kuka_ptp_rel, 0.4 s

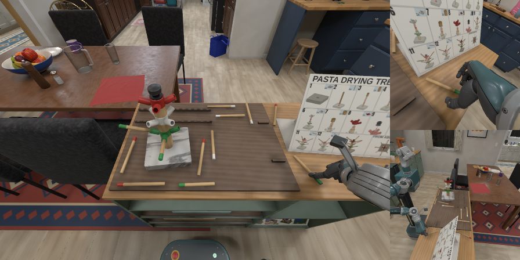R joints 60 111 -87 136 31 -59 125, 350 -437 52, 32 14 -94, 40 -92 0, 37, tips 15 6 122, 16 73 108, 6 43 74, -10 40 66, -21 39 59. Torso joints 618. Base. Head 0 50. Camera 127 -5 535, 64 0 -77, 0 -100 0

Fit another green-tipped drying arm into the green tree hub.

PTP_REL {A1 -0.36, A2 -0.86, A3 -1.14, A4 -0.50, A5 -1.69, A6 0.24, A7 1.32}
GRIP(16.9)
SET_thumb({thumb_x 1.8, thumb_y 14.1, thumb_z -9.0})
SET_index({index_x 1.1, index_y -2.6, index_z 0.0})
